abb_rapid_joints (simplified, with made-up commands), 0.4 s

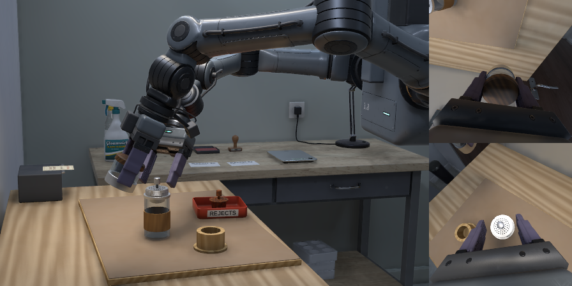R joints 94 16 -97 81 -46 -2 -80, 621 80 1197, 35 52 -78, 83 -56 0, 65. L joints 116 32 -122 77 -60 6 143, 689 272 1254, 44 2 -90, -11 99 -3, 60. Torso joints 585. Base. Camera 660 1487 1544, -12 -98 -19, -99 12 1
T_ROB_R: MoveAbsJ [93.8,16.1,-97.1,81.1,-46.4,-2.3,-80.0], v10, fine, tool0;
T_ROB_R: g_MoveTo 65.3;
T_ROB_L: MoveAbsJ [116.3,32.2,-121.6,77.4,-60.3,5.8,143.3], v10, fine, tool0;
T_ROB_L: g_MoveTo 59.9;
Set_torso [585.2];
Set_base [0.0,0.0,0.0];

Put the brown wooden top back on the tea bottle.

T_ROB_R: MoveAbsJ [92.9,22.4,-95.9,87.1,-42.0,-1.7,-83.9], v80, fine, tool0;
T_ROB_R: g_MoveTo 94.0;
T_ROB_L: MoveAbsJ [115.8,30.3,-120.3,76.7,-62.5,7.1,145.8], v50, fine, tool0;
T_ROB_L: g_MoveTo 50.4;
Set_base [-0.1,0.1,0.0];
